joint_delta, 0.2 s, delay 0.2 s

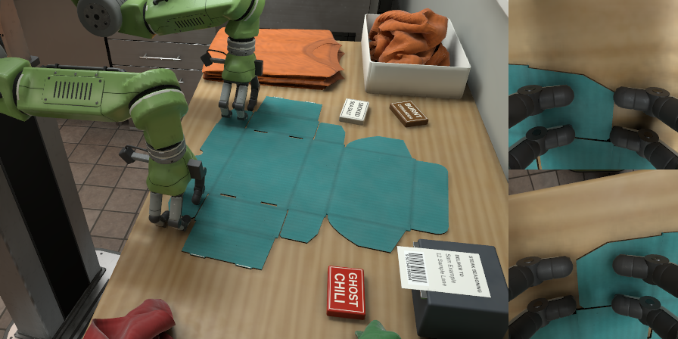R joints -3 -42 76 59 45 -113 -49, 401 -145 0, 1 14 -99, 0 99 14, 29, tips 18 -22 130, 18 23 130, -18 23 130, -18 -22 130. L joints 4 -26 46 84 55 -131 -45, 401 189 0, 0 -13 -99, 1 99 -13, 29, tips 18 22 130, 18 -23 130, -18 -23 130, -18 22 130. Torso joints 823. Base. Camera 709 -727 613, -22 75 -63, 96 28 0

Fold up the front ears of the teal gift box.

R488499502498502502511501t500500501i500500500m500500500r500499501 L488499503497502502512501t500501502i500500500m500500500r500502502 B500500500
